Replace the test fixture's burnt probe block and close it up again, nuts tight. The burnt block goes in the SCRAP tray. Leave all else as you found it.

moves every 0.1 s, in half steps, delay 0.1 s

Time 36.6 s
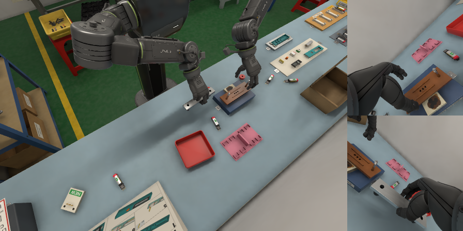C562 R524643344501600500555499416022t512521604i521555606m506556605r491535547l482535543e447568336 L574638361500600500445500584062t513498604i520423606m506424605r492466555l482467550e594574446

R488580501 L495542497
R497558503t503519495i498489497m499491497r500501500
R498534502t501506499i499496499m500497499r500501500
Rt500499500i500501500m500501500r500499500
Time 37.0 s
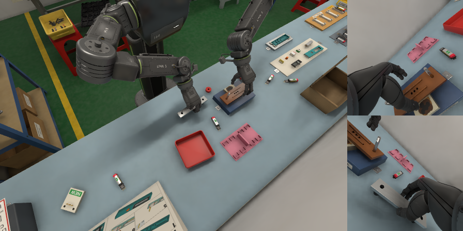C562 R520657342500600500555500416022t512520604i521555606m506556605r491536547l482535543e447577333 L572645359500600500445500584062t513498604i520423606m506424605r492466555l482467550e594577442

Rt500499500i500501500r500499500
R498498502t500499500i500502500m500502500
R498484502t500499500i500502500m500503500
R498468502t500496500i500507500m500505500r500500501l500500501e493474506
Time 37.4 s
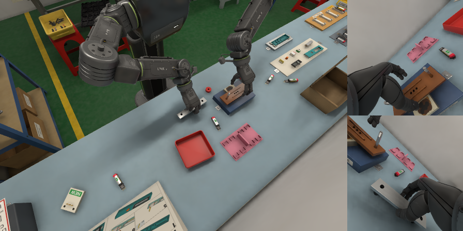C562 R520659343500600500555500416027t512518605i521557606m506558606r491535547l482535543e447578333 L572646359500600500445500584062t513498604i520423606m506424605r492466555l482467550e594578442

R498458502t500494500i500508500m500507500r500498502
R498458502t500496500r500499505l500499503
R500470502r500499504l501497504
Rt501500500l501498505
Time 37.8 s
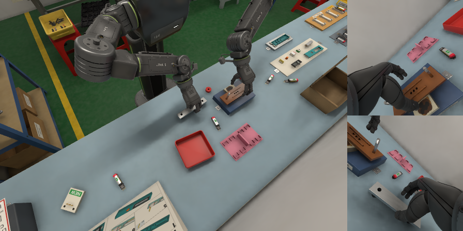C562 R520654343500600500555500416039t512513605i521565606m506565606r492534549l482535544e446574334 L572646359500600500445500584062t513498604i520423606m506424605r492466555l482467550e594578442

R500492500r500500502
Rr500500502
Rl500500501
R498498502r500500502l500500501
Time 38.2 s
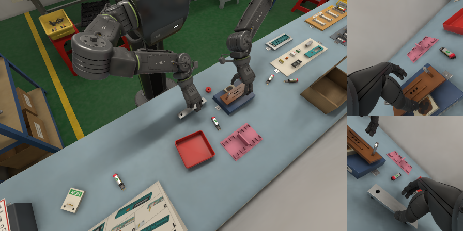C562 R520652343500600500555500416040t513513605i521566606m506566606r492533553l482533549e445573334 L572646359500600500445500584062t513498604i520423606m506424605r492466555l482467550e594578442

hold
Ri499499500
hold
R500498502
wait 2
L501514504
R498500502 L501530504
L503540503
